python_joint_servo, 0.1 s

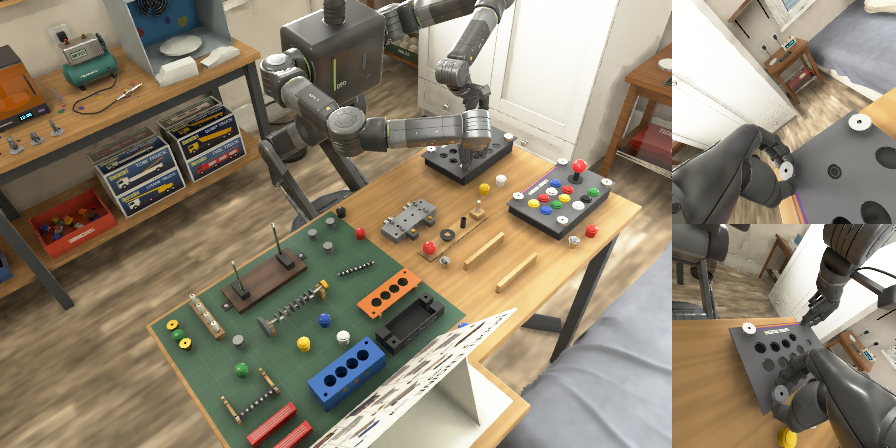R joints 93 7 -79 51 115 -89 -81, 542 23 865, 0 -1 -100, -57 82 0, 17, tips 15 30 124, 24 63 125, 6 62 125, -10 40 63, -21 39 57. L joints 123 31 -120 117 95 -103 168, 415 217 864, 0 0 -100, 0 -100 0, 17, tips 15 -29 124, 24 -61 125, 6 -62 125, -10 -40 63, -21 -39 57. Torso joints 195. Base. Camera 1192 -866 1735, -59 40 -70, 63 77 -10
right.servo_j([1.621, 0.124, -1.370, 0.891, 2.014, -1.559, -1.407])
right.gripper.move(0.017)
right.move_thumb(0.015, 0.030, 0.124)
right.move_index(0.024, 0.063, 0.125)
right.move_middle(0.006, 0.062, 0.125)
right.move_ring(-0.010, 0.040, 0.063)
right.move_little(-0.021, 0.039, 0.057)
left.servo_j([2.143, 0.550, -2.096, 2.039, 1.650, -1.793, 2.936])
left.gripper.move(0.017)
left.move_thumb(0.015, -0.029, 0.124)
left.move_index(0.024, -0.061, 0.125)
left.move_middle(0.006, -0.062, 0.125)
left.move_ring(-0.010, -0.040, 0.063)
left.move_little(-0.021, -0.039, 0.057)
torso.move(0.195)
base.move(0.000, 0.000, 0.000)

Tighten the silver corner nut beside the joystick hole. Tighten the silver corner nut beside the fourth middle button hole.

right.servo_j([1.609, 0.192, -1.368, 1.016, 1.984, -1.448, -1.238])
right.gripper.move(0.002)
right.move_thumb(0.016, 0.045, 0.120)
right.move_index(0.022, 0.054, 0.123)
right.move_middle(0.006, 0.053, 0.122)
right.move_ring(-0.010, 0.040, 0.060)
right.move_little(-0.020, 0.040, 0.054)
left.servo_j([2.155, 0.568, -2.098, 2.095, 1.572, -1.774, 2.835])
left.gripper.move(0.003)
left.move_thumb(0.016, -0.042, 0.121)
left.move_index(0.023, -0.056, 0.123)
left.move_middle(0.006, -0.057, 0.123)
left.move_ring(-0.010, -0.040, 0.061)
left.move_little(-0.020, -0.040, 0.055)
